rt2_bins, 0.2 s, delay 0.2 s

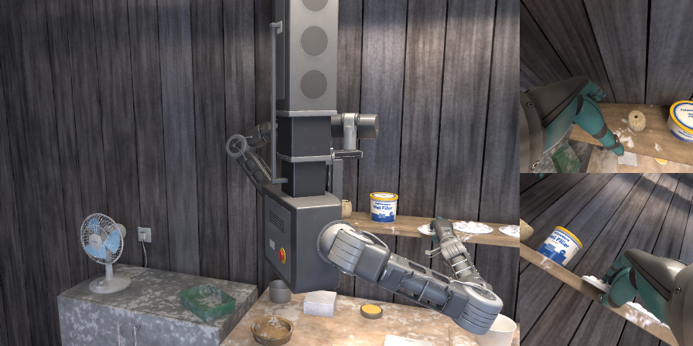R 569 79 447, 37 81 -46, 20 41 89, 26, tips 15 28 124, 21 65 126, 4 71 125, -12 66 122. L 256 357 711, 29 -1 -96, -15 -99 -3, 96, tips 15 12 123, 21 -106 124, 4 -106 125, -13 -107 122. Base. Camera -491 -1203 952, 28 95 -17, 96 -28 -1

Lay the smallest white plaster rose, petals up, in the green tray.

0 128 128 128 128 128 128 202 128 130 128 128 128 128 128 128 128 128 126 128 128 128 128 128 128 128 0 128 128 128 128 128 128 128 128 128 128 128 128 128 128 128
